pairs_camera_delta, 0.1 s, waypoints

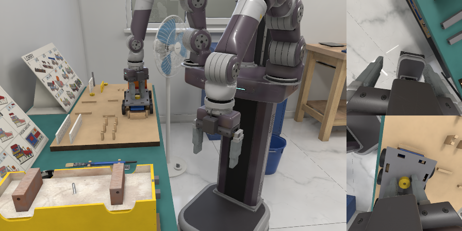R -157 -86 1157, -1 92 40, -84 21 -51, 33. L 107 100 677, -1 92 40, -79 -25 57, 94. Base. Camera 483, 1 -92 -40

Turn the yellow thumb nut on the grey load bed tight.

R: position x=+0 y=+0 z=+0 rotation rx=+0.3 ry=-44.8 rz=-19.3 | L: position x=+0 y=+0 z=+0 rotation rx=+0.0 ry=+0.0 rz=+0.1 | base forward=+0 left=+0 turn_left=+0.0
